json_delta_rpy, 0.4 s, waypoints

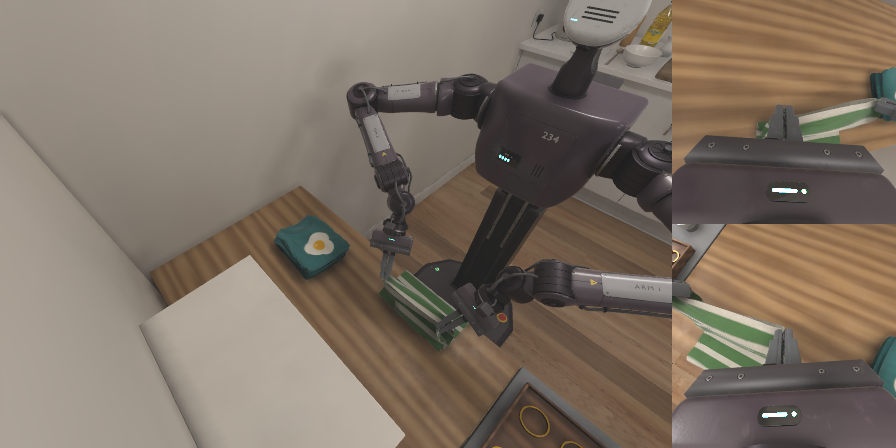R 516 -101 944, 57 33 -76, 50 -87 0, 2. L 519 100 937, 56 -34 -76, -20 -94 27, 3. Base. Camera 931 190 1725, -42 -51 -75, -75 66 -3

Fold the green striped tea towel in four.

{"right": {"position": {"x": 42.6, "y": -1.6, "z": -3.5}, "rotation": {"roll": -3.1, "pitch": 4.9, "yaw": -0.6}, "grip": 0.00}, "left": {"position": {"x": 42.5, "y": 0.9, "z": -1.2}, "rotation": {"roll": 3.3, "pitch": 4.7, "yaw": 0.1}}, "base": {"forward": 0.1, "left": -0.2, "turn_left": 0.0}}
